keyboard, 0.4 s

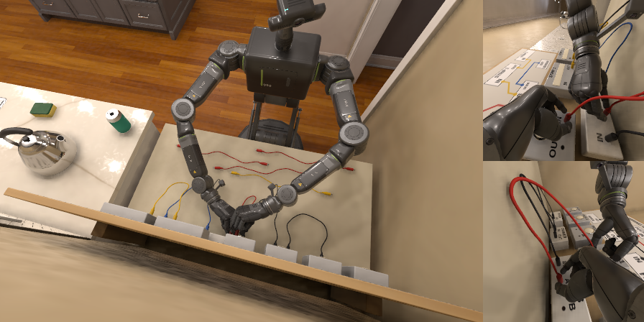R -83 967 124, 6 59 -80, 87 -42 -25, 9, tips 15 30 124, 15 64 125, 6 43 71, -10 40 64, -22 39 58. L -51 873 116, -42 60 -68, 89 43 -17, 9, tips 14 -29 124, 15 -64 126, 7 -43 71, -10 -40 64, -22 -40 58. Base. Camera 1013, -4 91 41, 100 4 0

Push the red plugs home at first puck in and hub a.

R> d2 f2 w2 i3 q3 l1 middle 1 1 3 ring 0 0 3 L> d2 f3 w4 i2 e4 l1 x1 middle 1 0 1 ring 0 0 2 little 0 1 1
